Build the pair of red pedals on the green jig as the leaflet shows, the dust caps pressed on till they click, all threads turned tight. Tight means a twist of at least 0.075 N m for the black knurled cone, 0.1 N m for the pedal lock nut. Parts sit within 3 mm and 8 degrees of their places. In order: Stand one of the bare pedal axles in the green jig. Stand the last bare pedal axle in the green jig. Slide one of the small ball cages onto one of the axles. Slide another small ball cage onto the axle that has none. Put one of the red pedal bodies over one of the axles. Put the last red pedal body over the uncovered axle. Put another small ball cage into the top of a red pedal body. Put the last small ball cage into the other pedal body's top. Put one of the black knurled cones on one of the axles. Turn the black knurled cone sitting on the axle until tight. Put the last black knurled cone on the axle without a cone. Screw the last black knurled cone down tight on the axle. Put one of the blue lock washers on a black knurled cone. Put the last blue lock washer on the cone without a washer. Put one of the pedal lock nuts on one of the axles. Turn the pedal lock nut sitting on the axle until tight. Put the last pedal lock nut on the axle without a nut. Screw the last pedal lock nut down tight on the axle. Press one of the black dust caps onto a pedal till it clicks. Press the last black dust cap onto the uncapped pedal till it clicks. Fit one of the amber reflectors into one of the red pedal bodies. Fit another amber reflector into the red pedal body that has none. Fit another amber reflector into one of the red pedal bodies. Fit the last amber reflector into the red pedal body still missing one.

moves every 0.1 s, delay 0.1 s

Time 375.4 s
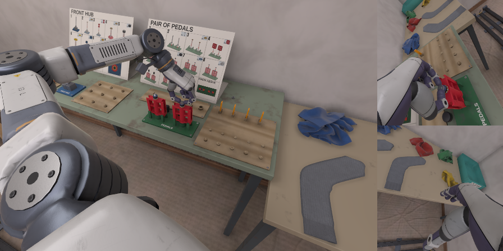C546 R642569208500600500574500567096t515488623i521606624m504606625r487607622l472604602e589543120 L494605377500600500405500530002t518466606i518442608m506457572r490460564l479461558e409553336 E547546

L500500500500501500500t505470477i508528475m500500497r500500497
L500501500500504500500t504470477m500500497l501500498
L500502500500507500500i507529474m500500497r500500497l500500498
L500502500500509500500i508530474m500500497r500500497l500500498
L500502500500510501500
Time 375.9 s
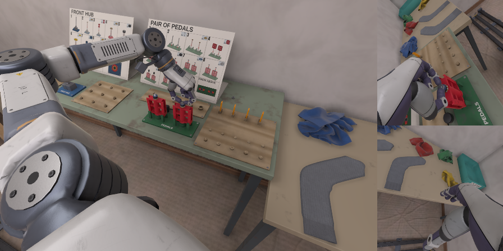C546 R642569208500600500574500567096t515488623i521606624m504606625r487607622l472604602e589543120 L494605377501600500408500538000t518464606i518441608m506457568r490460560l479461554e411553338 E547546

L500502500500510501500i508530473m500500497r500499497l500499498
L500502500500510500500
L500502500500510500500
L500502499500510500500m500499498r500499499l500499498
L500502499500510500500
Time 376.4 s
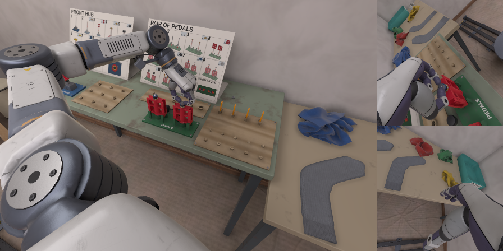C546 R642569208500600500574500567096t515488623i521606624m504606625r487607622l472604602e589543120 L494605377500600501416500554000t520464606i518441609m506456564r490459557l478459552e414551340 E547546

L500503499500510500500
L500503499500510501500t502472478m500499499r499499499
L500503499499510501500
L500503499499511501500
L500503498500511500500e509495505
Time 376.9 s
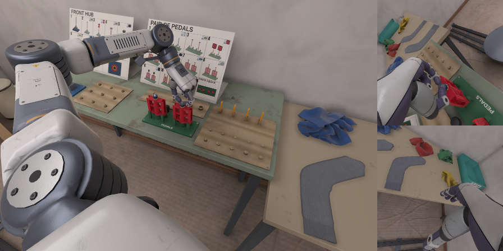C546 R642569208500600500574500567096t515488623i521606624m504606625r487607622l472604602e589543120 L494605377500600500426500567001t522464606i518440609m506455563r490458556l478459551e418550343 E547546

L500503498500511500500
L499503498500511501500
L499503498500511501500i508532472r500499499
L499503498500511501500
L499503498500511500500
